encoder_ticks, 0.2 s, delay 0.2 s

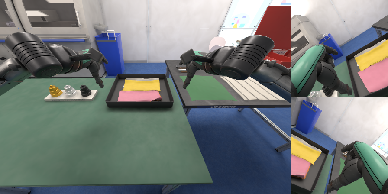R joints 74 57 -45 130 37 -78 61, 562 -159 202, 44 11 -89, 90 -1 45, 72, tips 15 -12 123, 15 105 124, 6 44 74, -10 40 66, -22 39 59. L joints 73 60 -43 130 39 -76 59, 562 174 207, 45 -11 -89, -89 0 -45, 72, tips 15 12 123, 15 -105 124, 6 -43 74, -10 -40 66, -21 -39 60. Torso joints 167. Base. Head 0 28. Camera 190 0 397, 75 0 -66, 0 -100 0
2888,2702,1535,3526,2471,1163,2744,72,15,-12,123,15,105,124,6,44,74,-10,40,66,-22,39,59,2876,2732,1560,3526,2495,1183,2721,72,15,12,123,15,-105,124,6,-43,74,-10,-40,66,-21,-39,60,167,0,0,2048,2047,2368

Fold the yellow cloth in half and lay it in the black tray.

2854,2778,1569,3577,2464,1203,2760,72,15,-13,123,15,106,123,6,44,73,-10,40,66,-21,39,58,2851,2785,1583,3572,2480,1215,2742,72,16,13,122,15,-105,124,6,-43,74,-10,-41,66,-21,-39,59,167,0,0,2048,2048,2368
